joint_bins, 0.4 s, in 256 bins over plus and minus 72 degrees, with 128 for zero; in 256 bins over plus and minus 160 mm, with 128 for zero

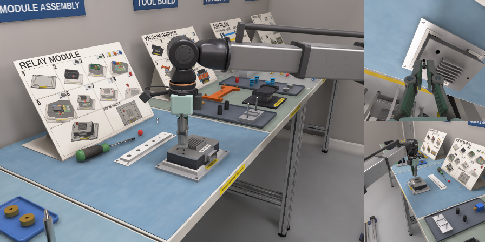R joints 51 95 154 154 0 -95 -168, 532 -595 82, 0 0 -100, -89 -46 0, 8. Torso joints 611. Camera 1189 -180 446, -78 -50 -37, -53 85 -1

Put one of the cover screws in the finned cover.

128 127 129 129 128 128 128 0 128
